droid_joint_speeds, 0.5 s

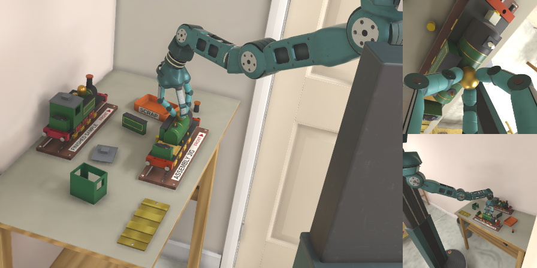R joints -34 51 37 15 -69 141, 533 310 132, -10 -26 -96, -32 -91 28, 21, tips 0 -19 152, 16 9 152, -16 9 152. Torso joints 833. Base. Camera -989 557 1013, 83 -18 -52, -13 -98 12

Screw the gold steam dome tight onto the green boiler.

[0.00, 0.00, 0.00, -0.22, 0.11, 0.61, 0.96, 0.000, -0.003, 0.002, 0.004, 0.001, 0.002, -0.004, 0.001, 0.002, 0.000, 0.000, 0.000, 0.000]
